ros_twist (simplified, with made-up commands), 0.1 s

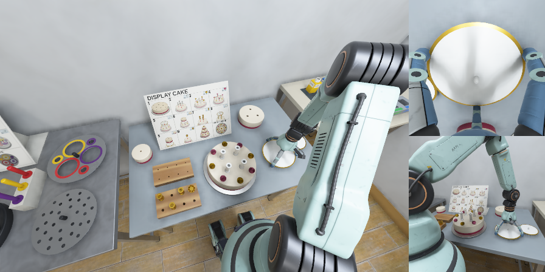R 317 -300 13, 0 0 -100, 36 93 0, 142, tips 0 -92 141, 79 44 141, -78 45 142. Base. Camera 43 191 746, 55 -15 -82, -27 -96 0

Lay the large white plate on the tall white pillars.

twist: {linear: {x: -0.002, y: 0.006, z: 0.110}, angular: {x: 0.39, y: 0.08, z: 0.00}}
gripper: {position: 0.142}
thumb: {thumb_x: 0.000, thumb_y: 0.000, thumb_z: 0.000}
index: {index_x: 0.000, index_y: 0.000, index_z: 0.000}
middle: {middle_x: 0.000, middle_y: 0.000, middle_z: 0.000}
cmd_vel: {linear: {x: 0.000, y: 0.000}, angular: {z: 0.00}}
